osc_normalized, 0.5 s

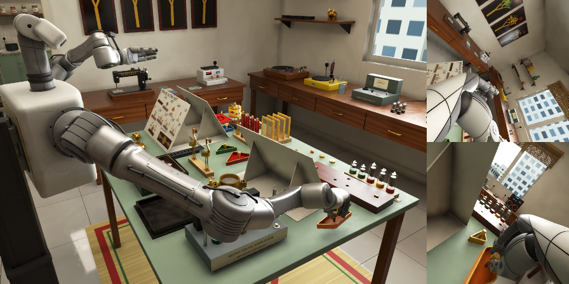R 759 -553 88, 33 0 -94, 94 3 33, 8, tips 16 37 134, 25 62 135, 6 60 135, -11 57 132. L 566 282 585, 90 -42 8, -43 -88 22, 104, tips 9 10 133, 25 -112 135, 7 -113 135, -11 -113 131. Base. Camera -147 -994 784, 58 71 -41, 77 -64 -2

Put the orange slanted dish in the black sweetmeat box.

[-0.282, 0.148, 0.631, 0.014, -0.045, 0.394, 1.00, 0.000, 0.025, -0.010, -0.002, -0.013, -0.005, 0.001, -0.016, -0.010, 0.000, 0.000, 0.000, 0.000, 0.000, 0.000, 0.000, 0.000, 0.000, -1.00, 0.000, 0.000, 0.000, 0.000, 0.000, 0.000, 0.000, 0.000, 0.000, 0.000, 0.000, 0.000, 0.000, 0.000, 0.000]
